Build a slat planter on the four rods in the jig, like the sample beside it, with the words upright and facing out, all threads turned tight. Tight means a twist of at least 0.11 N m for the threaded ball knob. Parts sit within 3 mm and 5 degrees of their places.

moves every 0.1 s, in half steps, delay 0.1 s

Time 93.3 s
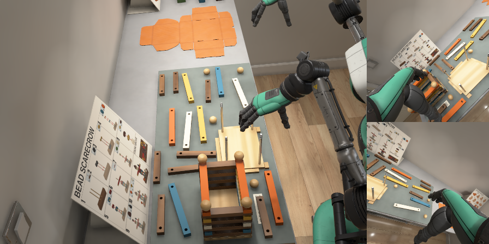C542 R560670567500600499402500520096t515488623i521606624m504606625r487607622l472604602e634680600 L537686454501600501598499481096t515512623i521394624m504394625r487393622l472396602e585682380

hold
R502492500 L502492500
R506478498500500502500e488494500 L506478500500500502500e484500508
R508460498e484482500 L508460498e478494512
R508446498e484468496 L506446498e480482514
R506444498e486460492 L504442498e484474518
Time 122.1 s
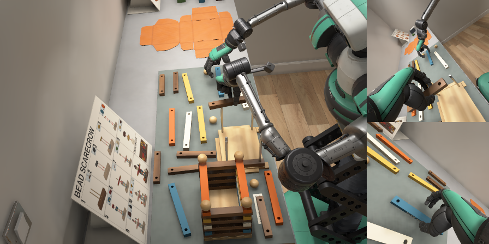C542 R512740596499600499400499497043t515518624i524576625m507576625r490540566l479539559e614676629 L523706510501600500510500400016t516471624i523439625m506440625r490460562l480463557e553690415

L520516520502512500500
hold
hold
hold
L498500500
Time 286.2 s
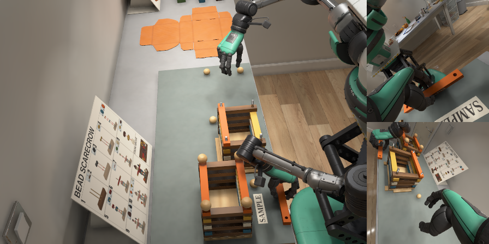C542 R524710560500600498432499427044t515517625i524576625m507576626r490540566l479539560e610670625 L552750440500600498400500501018t515472624i524438626m506439625r490460565l479461559e586685392

Li498513496m499513495r500500497l501499498
Lm499514494r500500497l501500498
Ll502502500
Lt502475491m499513494
hold
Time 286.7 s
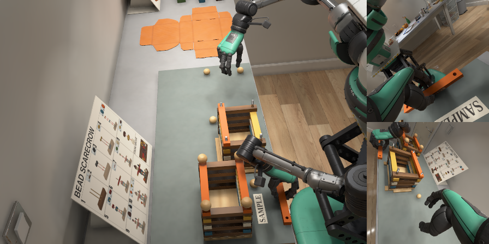C542 R524710560500600498432499427044t515517625i524576625m507576626r490540566l479539560e610670625 L552750440500600498400500501016t516470624i524439625m507439625r490460561l480462555e586685392

hold
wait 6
L500466502500498500500
L500430504500494500500
L498398510500484500500e506462494
L498382514500476500500e504454498
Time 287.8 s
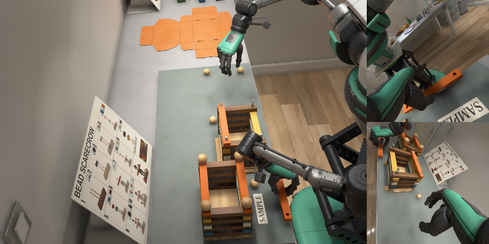C542 R524710560500600498432499427044t515517625i524576625m507576626r490540566l479539560e610670625 L552743440500600498400500500016t515470624i524439625m506439625r490460561l480463556e587683391

L496372518500472500500
L494374520500470500500
L494390526500458498500
L492410534500444498500
L490444540500434500500e508478496
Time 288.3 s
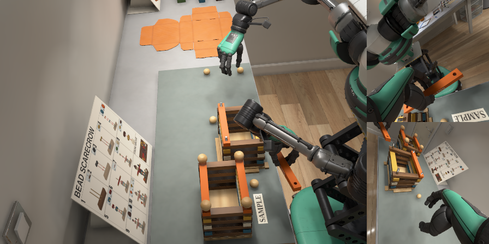C542 R524710561500600498432499427044t515517625i524576625m507576626r490540566l479539560e610669624 L550711446501600498405500469016t515470624i524439625m506439625r490460561l480463556e588672391

L490472544500428500500e514486490
L490490544500426500500e520494484
L488494544502426500500e522498482
L490496544502426502500e526496480
L490496544500424502500e530496478
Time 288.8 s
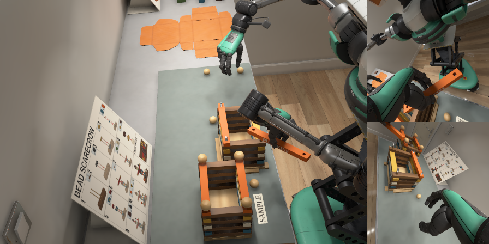C542 R524710560500600498432499427044t515517625i524576625m507576626r490540566l479539560e610670625 L548705456502600498436500423016t515470624i524439625m506439625r490460561l480463556e591670389

L488496544500424502500e526496482
L488498546502426500500e524496482
L490496546502426502500e522490488
L488496544500424502500e520486490
L490496544500424502500e514482496
